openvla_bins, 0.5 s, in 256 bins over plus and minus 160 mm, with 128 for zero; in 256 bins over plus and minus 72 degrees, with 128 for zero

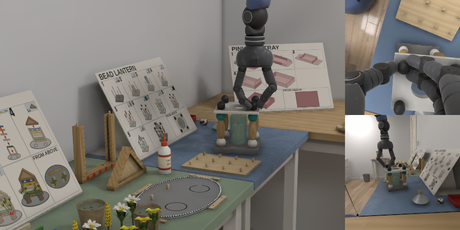R 253 -40 1785, 2 97 22, -98 -2 18, 13, tips 0 -19 176, 15 16 178, -15 17 178. Base. Camera 538, -2 -97 -23

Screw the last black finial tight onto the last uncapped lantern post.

127 128 128 129 157 135 0 128 119 132 128 135 131 128 136 131 128 128 128
